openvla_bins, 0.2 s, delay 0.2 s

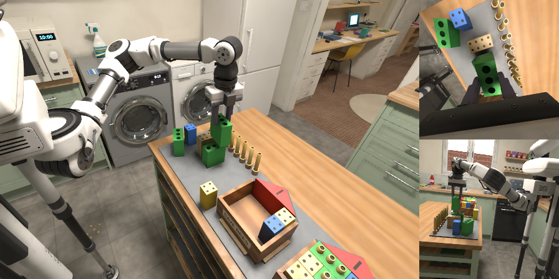R 40 -67 714, -4 77 63, 90 -25 36, 39. Base. Camera 606, 4 -77 -63

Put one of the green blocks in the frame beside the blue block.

143 153 98 128 124 123 67 128 128 128
